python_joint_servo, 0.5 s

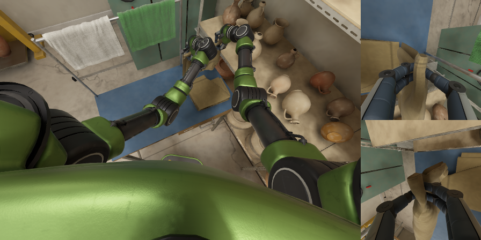R joints -2 48 50 47 -45 127, 864 -99 1094, 37 26 -89, -71 -54 -45, 4, tips 0 -11 143, 12 10 144, -12 10 144. L joints -25 36 70 -58 -70 -118, 756 64 1092, 37 26 -89, 73 51 45, 4, tips 0 11 142, 12 -9 144, -12 -11 145. Torso joints 741. Base. Camera 92 8 1720, 35 6 -94, 16 -99 0
right.servo_j([-0.039, 0.832, 0.864, 0.827, -0.787, 2.211])
right.gripper.move(0.004)
right.move_thumb(0.000, -0.011, 0.143)
right.move_index(0.012, 0.010, 0.144)
right.move_middle(-0.012, 0.010, 0.144)
left.servo_j([-0.437, 0.632, 1.220, -1.010, -1.230, -2.057])
left.gripper.move(0.004)
left.move_thumb(0.000, 0.011, 0.142)
left.move_index(0.012, -0.009, 0.144)
left.move_middle(-0.012, -0.011, 0.145)
torso.move(0.741)
base.move(0.000, 0.000, 0.000)

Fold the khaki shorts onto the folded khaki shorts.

right.servo_j([-0.037, 0.833, 0.821, 0.861, -0.759, 2.164])
right.gripper.move(0.000)
right.move_thumb(0.000, 0.008, 0.133)
right.move_index(0.012, -0.004, 0.138)
right.move_middle(-0.012, -0.004, 0.138)
left.servo_j([-0.437, 0.626, 1.189, -1.023, -1.209, -2.022])
left.gripper.move(0.000)
left.move_thumb(0.000, -0.006, 0.134)
left.move_index(0.012, 0.004, 0.138)
left.move_middle(-0.012, 0.004, 0.138)
